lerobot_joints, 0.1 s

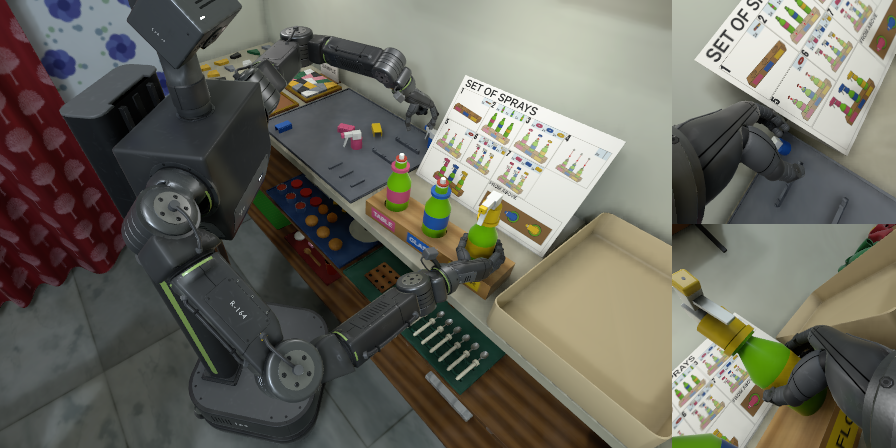R joints 49 27 -71 84 116 12 28, 615 42 925, 19 98 0, 98 -19 0, 51, tips 13 8 104, 18 71 105, 4 71 105, -11 71 102, -23 71 92. L joints 125 93 -125 120 60 -67 55, 457 433 959, 0 -2 -100, -93 -38 1, 50, tips 12 -8 105, 20 -70 105, 6 -70 105, -8 -34 56, -18 -33 50. Torso joints 681. Base. Camera 449 -578 1569, -17 68 -71, 98 20 -4
{"right_j1.pos": 48.6, "right_j2.pos": 27.5, "right_j3.pos": -70.9, "right_j4.pos": 84.5, "right_j5.pos": 116.3, "right_j6.pos": 12.1, "right_j7.pos": 28.4, "right_grip.pos": 63, "right_thumb_x.pos": 12.8, "right_thumb_y.pos": 7.8, "right_thumb_z.pos": 104.4, "right_index_x.pos": 17.8, "right_index_y.pos": 70.8, "right_index_z.pos": 105.4, "right_middle_x.pos": 3.7, "right_middle_y.pos": 71.3, "right_middle_z.pos": 105.4, "right_ring_x.pos": -10.5, "right_ring_y.pos": 71.4, "right_ring_z.pos": 102.1, "right_little_x.pos": -22.7, "right_little_y.pos": 71.1, "right_little_z.pos": 91.8, "left_j1.pos": 125.5, "left_j2.pos": 92.6, "left_j3.pos": -125.2, "left_j4.pos": 119.5, "left_j5.pos": 59.8, "left_j6.pos": -67.4, "left_j7.pos": 55.4, "left_grip.pos": 61, "left_thumb_x.pos": 12.5, "left_thumb_y.pos": -8.2, "left_thumb_z.pos": 104.7, "left_index_x.pos": 20.2, "left_index_y.pos": -70.4, "left_index_z.pos": 105.4, "left_middle_x.pos": 5.7, "left_middle_y.pos": -70.3, "left_middle_z.pos": 105.0, "left_ring_x.pos": -8.1, "left_ring_y.pos": -33.8, "left_ring_z.pos": 55.6, "left_little_x.pos": -18.0, "left_little_y.pos": -32.9, "left_little_z.pos": 50.1, "t1.pos": 681.2, "forward.pos": 0.0, "left.pos": 0.0, "turn_left.pos": 0.0}

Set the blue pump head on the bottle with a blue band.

{"right_j1.pos": 48.7, "right_j2.pos": 27.5, "right_j3.pos": -71.0, "right_j4.pos": 84.6, "right_j5.pos": 116.6, "right_j6.pos": 12.2, "right_j7.pos": 28.3, "right_grip.pos": 45, "right_thumb_x.pos": 14.9, "right_thumb_y.pos": 42.5, "right_thumb_z.pos": 95.5, "right_index_x.pos": 17.0, "right_index_y.pos": 52.9, "right_index_z.pos": 103.2, "right_middle_x.pos": 4.1, "right_middle_y.pos": 62.0, "right_middle_z.pos": 104.1, "right_ring_x.pos": -10.4, "right_ring_y.pos": 67.2, "right_ring_z.pos": 102.2, "right_little_x.pos": -22.6, "right_little_y.pos": 68.8, "right_little_z.pos": 92.2, "left_j1.pos": 121.2, "left_j2.pos": 87.2, "left_j3.pos": -126.8, "left_j4.pos": 106.6, "left_j5.pos": 58.4, "left_j6.pos": -62.1, "left_j7.pos": 59.5, "left_grip.pos": 61, "left_thumb_x.pos": 13.1, "left_thumb_y.pos": -8.1, "left_thumb_z.pos": 104.6, "left_index_x.pos": 20.3, "left_index_y.pos": -70.6, "left_index_z.pos": 105.4, "left_middle_x.pos": 5.0, "left_middle_y.pos": -70.6, "left_middle_z.pos": 105.0, "left_ring_x.pos": -8.2, "left_ring_y.pos": -33.9, "left_ring_z.pos": 54.7, "left_little_x.pos": -18.0, "left_little_y.pos": -32.9, "left_little_z.pos": 49.6, "t1.pos": 681.2, "forward.pos": 0.0, "left.pos": 0.2, "turn_left.pos": 0.0}
